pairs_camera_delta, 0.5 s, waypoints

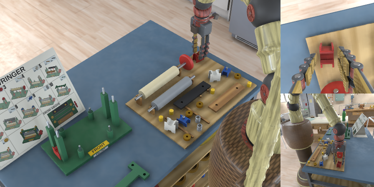R 274 -196 1843, 4 70 71, 57 57 -60, 44. Base. Camera 2110, -4 -70 -71

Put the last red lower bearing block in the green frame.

position x=+0 y=+0 z=+0 rotation rx=+0.1 ry=+0.0 rz=+0.0 grip=-23 | base forward=+0 left=+0 turn_left=+0.0
